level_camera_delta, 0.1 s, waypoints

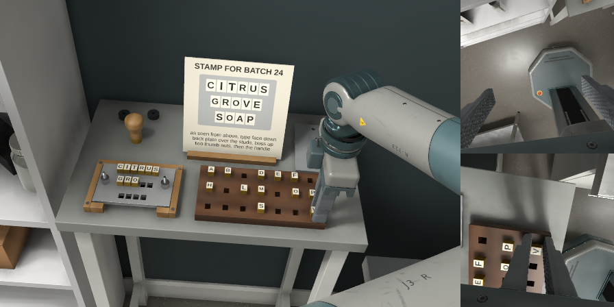R 198 679 525, 0 100 0, -5 0 -100, 18. L -423 378 412, 0 100 0, 98 0 -19, 128. Camera 1611, 4 72 70, 100 -6 0

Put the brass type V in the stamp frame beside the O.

R500500500500500500488 L499500500500500500500
